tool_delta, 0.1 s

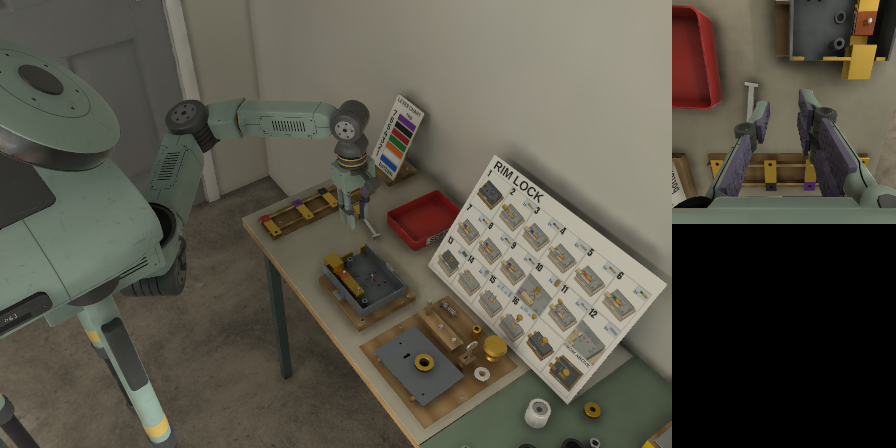R 32 1013 1015, 6 99 -10, -84 -1 -55, 30. Base. Camera 1106, -1 72 70, 100 1 0

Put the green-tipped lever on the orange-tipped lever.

R451461498501499500500 B500500500
